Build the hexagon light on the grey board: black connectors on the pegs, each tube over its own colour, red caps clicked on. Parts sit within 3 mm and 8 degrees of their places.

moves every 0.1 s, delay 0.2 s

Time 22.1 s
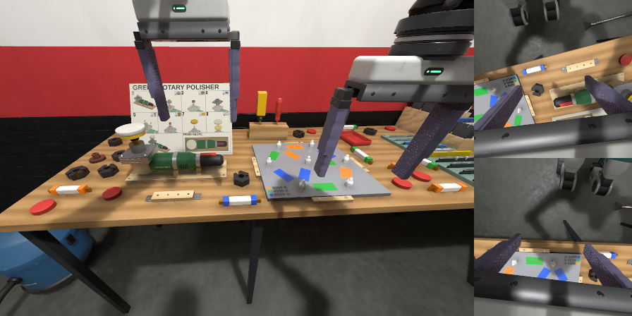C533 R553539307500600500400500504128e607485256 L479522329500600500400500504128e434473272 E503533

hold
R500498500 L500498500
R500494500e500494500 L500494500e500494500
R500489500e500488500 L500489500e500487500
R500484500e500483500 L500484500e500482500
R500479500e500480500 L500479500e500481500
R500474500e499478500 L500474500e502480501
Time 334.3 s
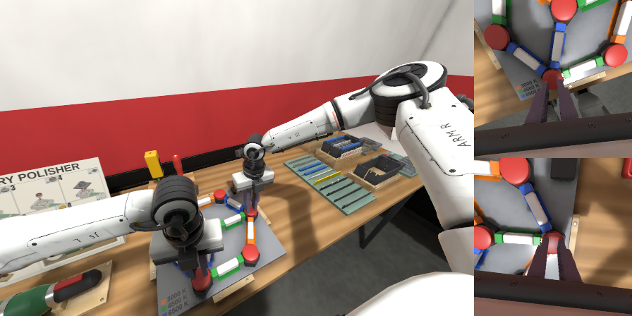C534 R511618347500600500593500538018e571511324 L475610293500600500598500522018e406545264 E474534

R500519500
hold
hold
R501504499499500500540 L496487493499500500540
R502489495499500500540 L493473483499500500540
R507474483500500500540 L492465476500500500540
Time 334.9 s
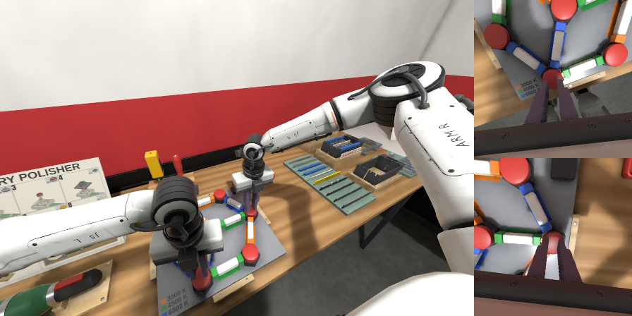C534 R511618348500600500593500538018e570511325 L475609292500600500598500522018e406545264 E474534

R512465472501500501540 L493463472500500500540
R515466468500500501540e529483483 L494470477499500500540
R515468469500500500536e528486482 L495481485499500500522
R515469469e526487481 L497491493
R514470470e524490482 L499497497
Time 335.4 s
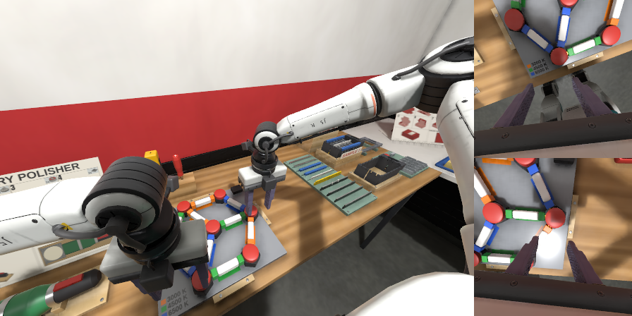C534 R517603335499600500593501538058e580503317 L471592280500600500598500522080e400536260 E474534

R511476476
R508484484
R504492492
hold
hold
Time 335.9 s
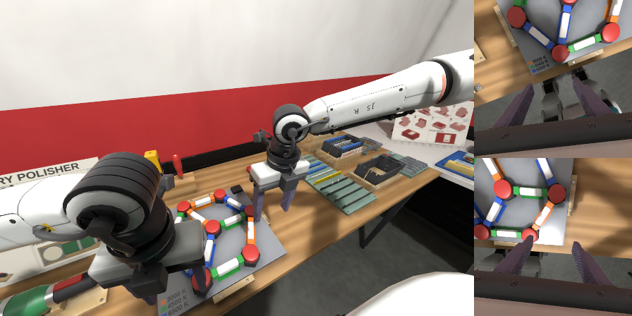C534 R523590322499600501593500538080e593498308 L471590278500600499598500522080e399535259 E474534

hold
R500500500
hold
R499499500
hold
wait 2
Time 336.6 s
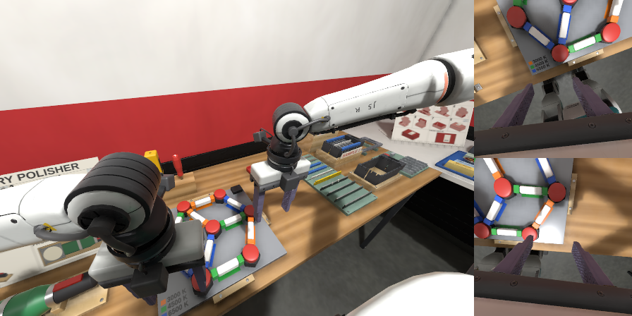C534 R523590322500600500593500538080e593497308 L471590278500600499598500522080e399535259 E474534

hold
hold
hold
hold
hold
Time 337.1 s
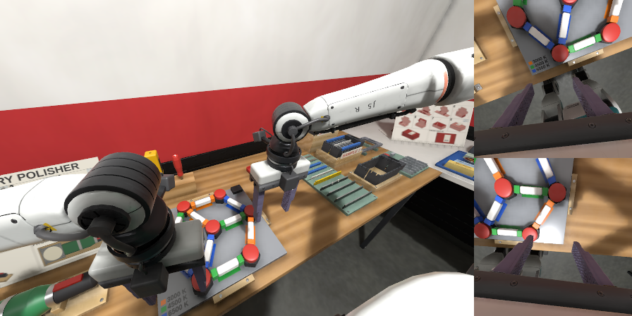C534 R523589322500600500593500538080e593497308 L471590278500600499598500522080e399535259 E474534

hold
hold
hold
hold
hold
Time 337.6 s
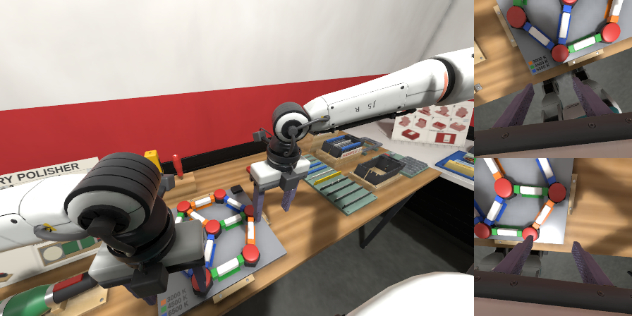C534 R523589322500600500593500538080e593497308 L471590278500600499598500522080e399535259 E474534

done
